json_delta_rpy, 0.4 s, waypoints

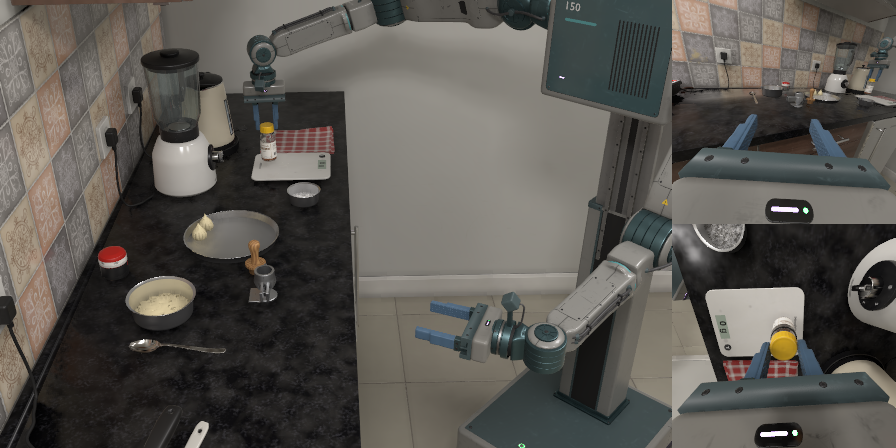R 359 -848 145, 0 0 -100, 75 -66 0, 38. L 707 4 105, 35 -94 0, -94 -35 0, 75. Camera 1623 688 961, -61 -62 -50, -70 71 -2

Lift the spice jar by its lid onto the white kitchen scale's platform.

{"right": {"position": {"x": -2.6, "y": 2.8, "z": -1.9}, "grip": 0.26}, "left": {"position": {"x": 0.3, "y": 0.7, "z": 0.2}, "rotation": {"roll": -0.1, "pitch": 0.0, "yaw": 0.0}}}
